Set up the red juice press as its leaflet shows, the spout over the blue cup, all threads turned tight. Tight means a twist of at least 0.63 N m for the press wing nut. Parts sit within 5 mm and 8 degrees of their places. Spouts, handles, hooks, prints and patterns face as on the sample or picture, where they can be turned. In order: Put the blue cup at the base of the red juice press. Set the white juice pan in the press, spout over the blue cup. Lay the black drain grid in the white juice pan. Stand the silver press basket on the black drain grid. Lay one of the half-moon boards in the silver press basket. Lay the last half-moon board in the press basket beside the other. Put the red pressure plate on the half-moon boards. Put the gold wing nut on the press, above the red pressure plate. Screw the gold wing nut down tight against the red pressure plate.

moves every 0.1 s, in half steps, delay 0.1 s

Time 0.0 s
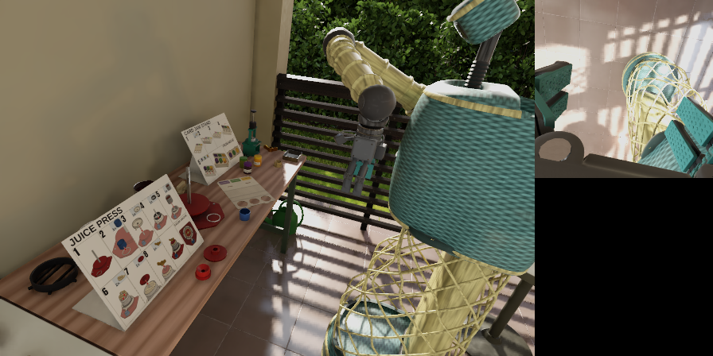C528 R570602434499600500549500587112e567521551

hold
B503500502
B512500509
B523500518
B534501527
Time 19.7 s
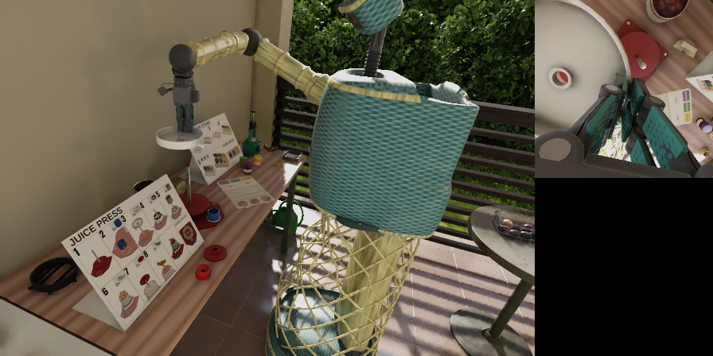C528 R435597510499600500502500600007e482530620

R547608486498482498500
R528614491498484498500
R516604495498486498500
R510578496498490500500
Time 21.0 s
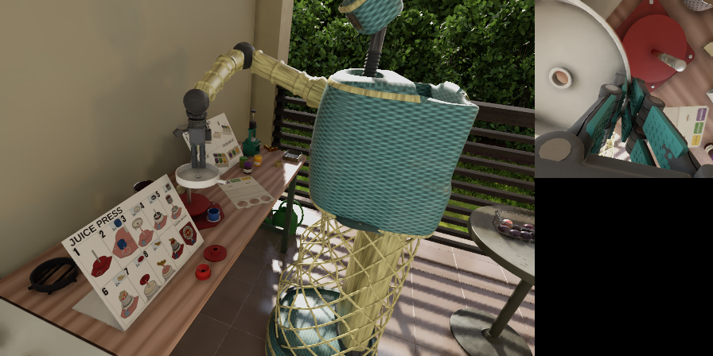C528 R444629509500600499485501599007e477545621

R461498572
R456498580
R457500578
R457500576498502500500
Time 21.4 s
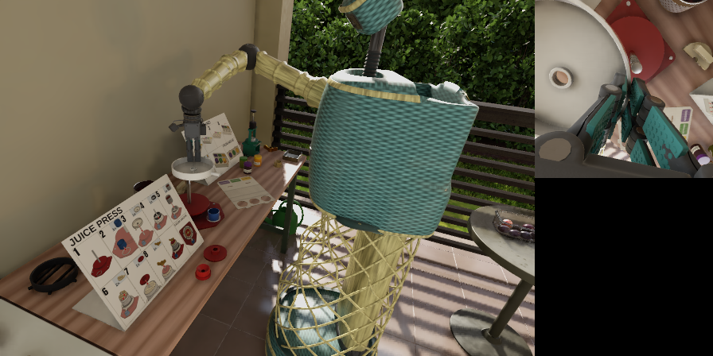C528 R436629524501600499485501599007e483546632

R461500572
R469506557
R480512535
R491520514
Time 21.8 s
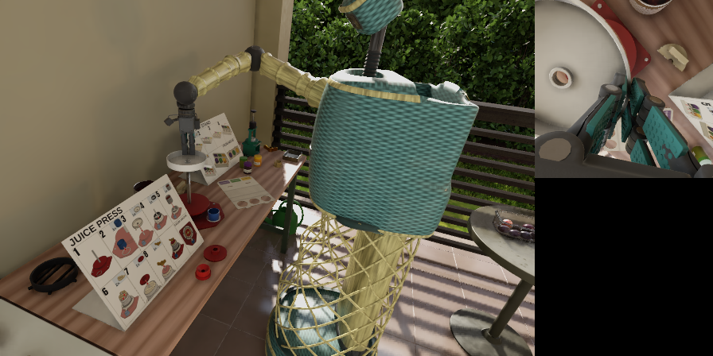C528 R428630539501600498486502599007e489549640

R498524502e496520502
R500526498
R502528498
R502544498
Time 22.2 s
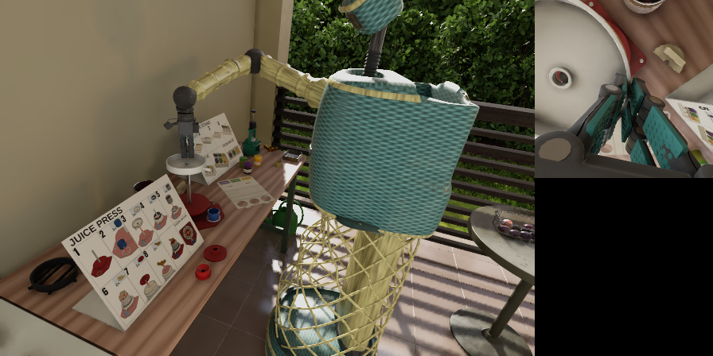C528 R426636541501600498486502599007e488552641

R498564500
R498574500
R498578500
R498580500
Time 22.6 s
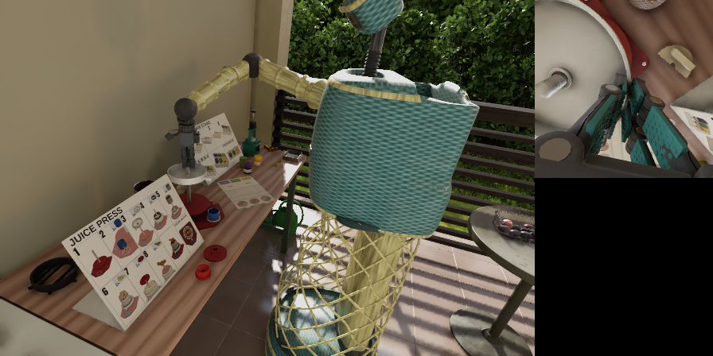C528 R427648541501600498485502599007e486558640

R498580500e486546491
R498580500e490544496
R500578502e490544494
R500562500
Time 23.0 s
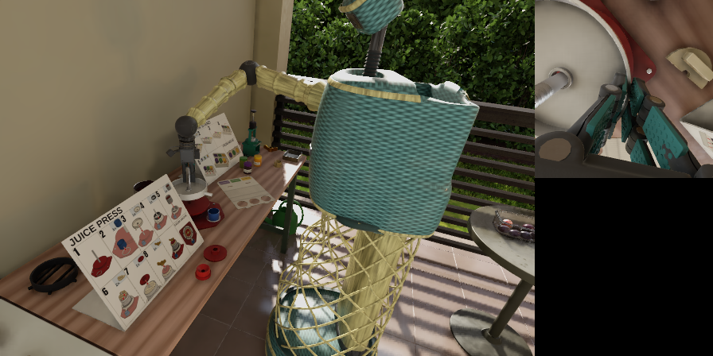C528 R427666541501600498485502599007e483567638

R498544500
R498530500
R498522500
hold
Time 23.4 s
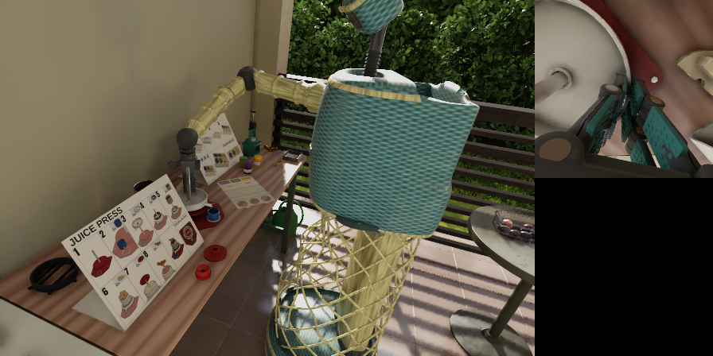C528 R427677541501600498485502599007e482573637

hold
R498502500500502500516
hold
hold
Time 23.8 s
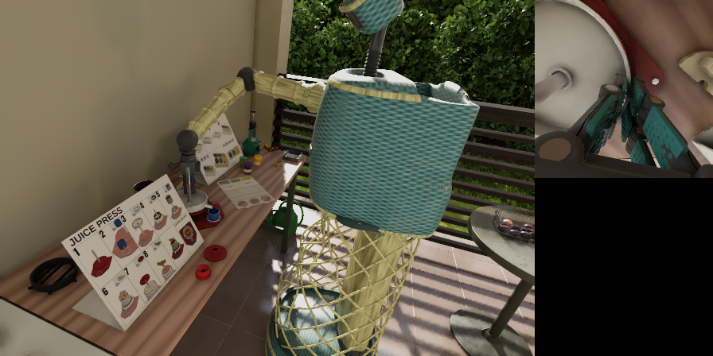C528 R427678541500600498485502599007e481573637

R502500500
R502496500
R500480498
R500460498500500500507
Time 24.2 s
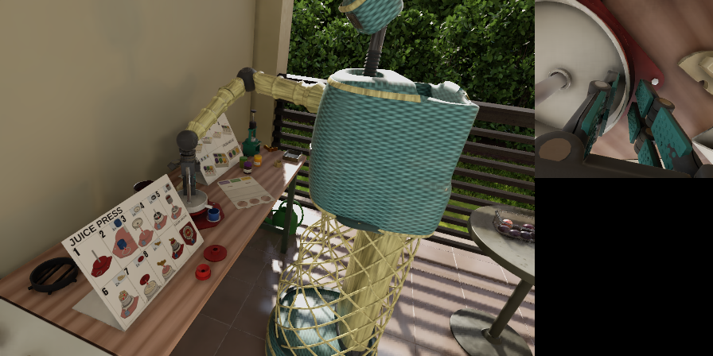C528 R427679541501600498486502599023e482573637

R500430500
R502406500e514456511
R500386498e517448513
R500378498e519444513
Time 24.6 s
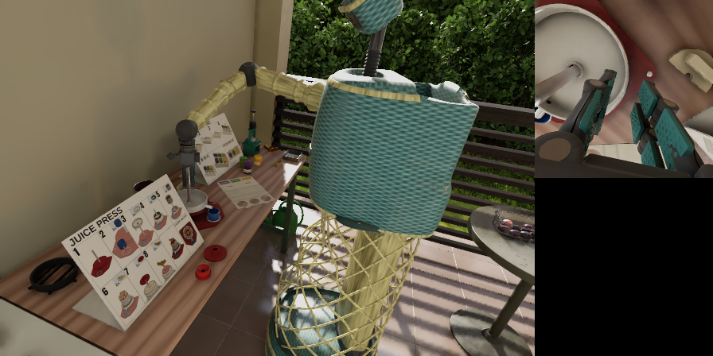C528 R426665541500600498486502599030e484566639

R500374500e520440509
R500374498e518442505
R500382498
R500394498
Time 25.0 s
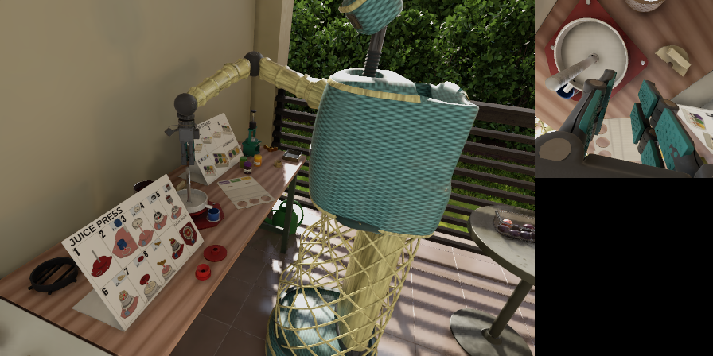C528 R427638541500600498486502599030e488554641

R500422498
R498448500
R498476500
hold
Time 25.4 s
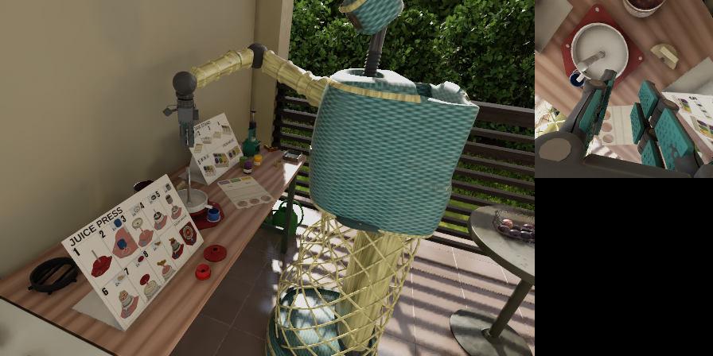C528 R427620541500600498486502599030e491545641

hold
hold
hold
B500500507
B500500520
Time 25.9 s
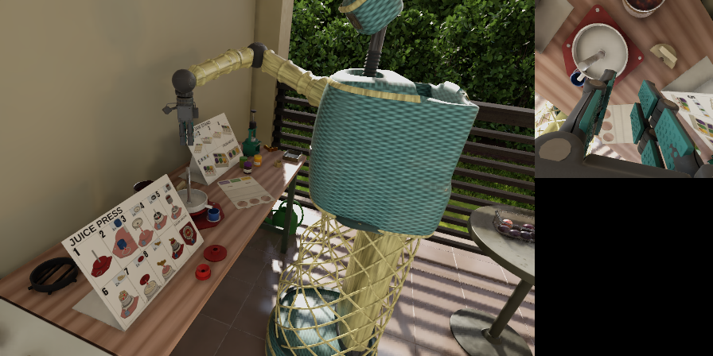C528 R426619541501600498486502599030e491545641

R500500496 B500500536
R498500494 B500500549
R499500494 B500500559
B500500566
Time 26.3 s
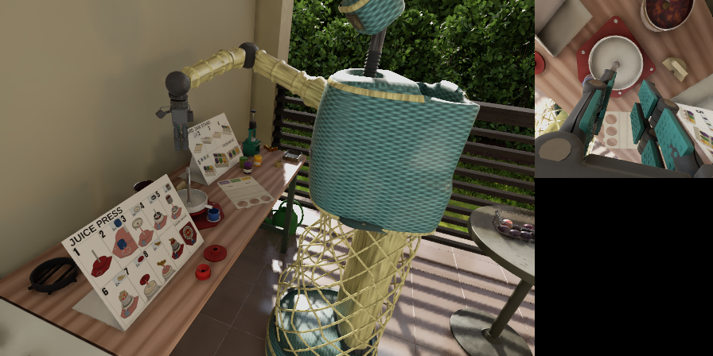C528 R423620524501600498476502597030e478545630

R501500496500498500500 B500500572
B500500574
B501500572
B501500567
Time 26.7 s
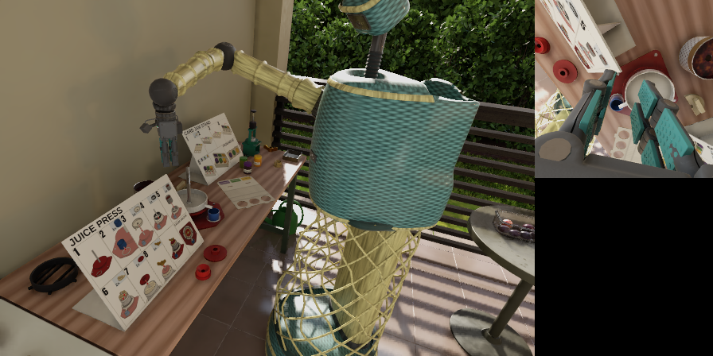C528 R423620487501600498456502590030e453545602

R502498501 B500500560
R501498503 B500500549
B500500536
R501500503 B500500522
